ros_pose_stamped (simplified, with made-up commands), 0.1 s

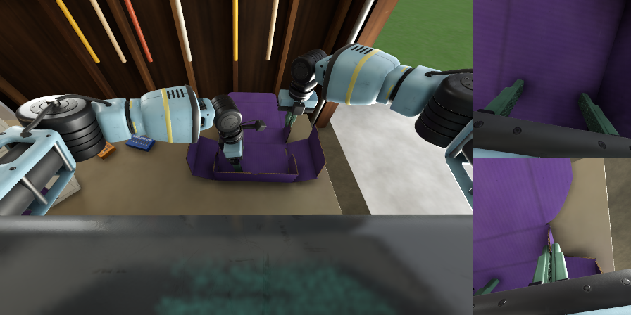R 592 -186 924, 0 3 -100, -4 -100 -3, 2. L 469 -12 876, -1 -20 -98, -100 5 0, 89. Base. Head 0 56. Camera 122 0 1399, 56 0 -83, 0 -100 0
right_pose: {position: {x: 0.5923, y: -0.1860, z: 0.9243}, orientation: {x: -1.000, y: 0.021, z: -0.002, w: 0.013}}
right_gripper: {position: 0.0020}
left_pose: {position: {x: 0.4693, y: -0.0123, z: 0.8764}, orientation: {x: 0.687, y: -0.720, z: 0.070, w: 0.071}}
left_gripper: {position: 0.0892}
base: {forward: 0.0000, left: 0.0000, turn_left: 0.000}
head: {pan: -0.001, tilt: 0.977}

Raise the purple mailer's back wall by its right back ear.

right_pose: {position: {x: 0.5804, y: -0.1859, z: 0.9294}, orientation: {x: -0.999, y: 0.021, z: -0.034, w: 0.011}}
right_gripper: {position: 0.0000}
left_pose: {position: {x: 0.4688, y: -0.0118, z: 0.8634}, orientation: {x: 0.688, y: -0.719, z: 0.075, w: 0.066}}
left_gripper: {position: 0.0899}
base: {forward: 0.0000, left: 0.0001, turn_left: 0.000}
head: {pan: 0.000, tilt: 0.977}
